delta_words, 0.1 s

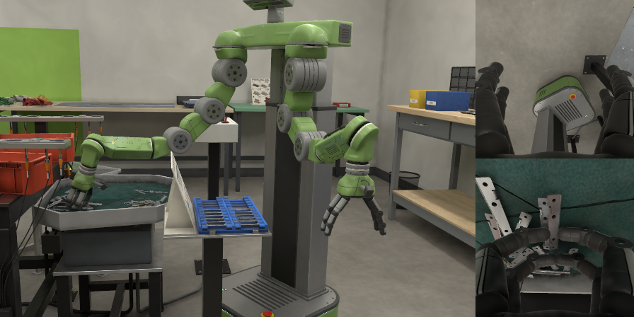R -591 508 1651, -33 94 11, -8 9 -99, 7, tips 19 -12 130, 18 11 130, -18 7 129, -18 -5 129. L 315 400 1163, 0 100 0, -99 0 -10, 126, tips 18 74 147, 18 -74 147, -18 -74 147, -18 74 147. Base. Camera 514, 0 18 98, 100 -2 0

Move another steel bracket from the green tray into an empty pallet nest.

R up 9 tipaway 0 close 7t500505498i500491496m500494496r500506496 L left 1 B500500500
